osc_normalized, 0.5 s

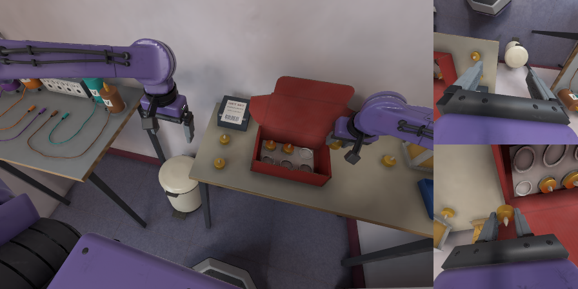R 594 -220 118, 36 1 -93, -4 100 -1, 36. L 420 245 193, 0 0 -100, 0 100 0, 94. Base. Camera 120 22 620, 56 18 -81, 30 -95 0

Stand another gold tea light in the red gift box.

[0.037, 0.230, -0.061, 0.000, 0.000, 0.000, 0.36, 0.000, 0.000, 0.000, 0.000, 0.000, 0.000, -1.00, 0.000, 0.000, 0.000]
